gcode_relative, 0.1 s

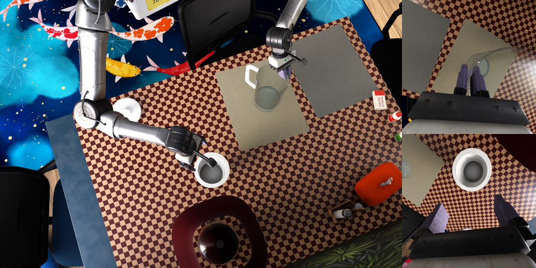R 565 -201 1076, 17 21 -96, 59 -81 -7, 94. L 446 284 998, 52 3 -85, 7 -100 1, 10. Base. Camera 803 -315 2297, -23 13 -96, 51 86 0

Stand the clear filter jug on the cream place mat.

T2 G91 G1 X-0.1 Y1.0 Z-3.5 A0.8 B-0.4 C0.0 S0.2
